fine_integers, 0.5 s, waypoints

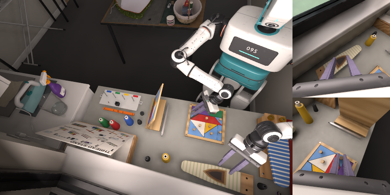R 455 -77 72, 38 -35 -86, -68 -73 0, 14. L 650 200 198, 57 -4 -82, -7 -100 0, 42. Base. Camera 848 33 1013, -27 -40 -88, -65 75 -14
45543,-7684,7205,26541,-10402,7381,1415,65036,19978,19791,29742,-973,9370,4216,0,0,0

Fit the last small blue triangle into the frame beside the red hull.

45508,-7521,6506,26281,-10856,7308,734,65018,19984,19722,29737,-977,9362,4215,-1,-3,-2
